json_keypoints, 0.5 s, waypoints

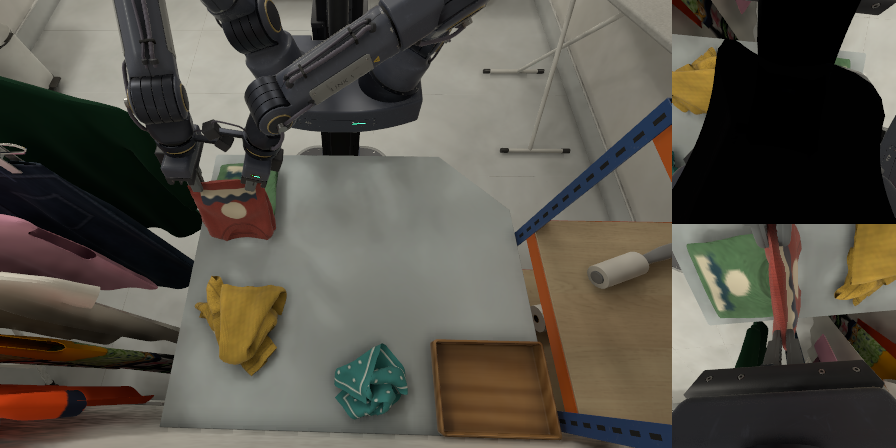R 451 -288 197, 7 -10 -99, 100 4 7, 6. L 446 -174 197, 6 -36 -93, -100 -3 -6, 7. Base. Camera 829 28 817, -42 -3 -91, -3 100 -2
{"right": {"points": [441.9, -276.0, 315.6, 437.4, -288.3, 195.6, 463.7, -287.3, 197.4]}, "left": {"points": [438.7, -130.6, 308.5, 432.8, -174.5, 196.2, 460.0, -173.8, 197.8]}, "base": [0.0, 0.0, 0.000]}

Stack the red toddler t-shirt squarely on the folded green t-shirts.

{"right": {"points": [291.8, -282.9, 235.0, 326.4, -294.2, 120.0, 349.1, -293.5, 129.4]}, "left": {"points": [292.0, -137.8, 230.0, 323.4, -180.3, 121.6, 345.8, -179.8, 130.6]}}
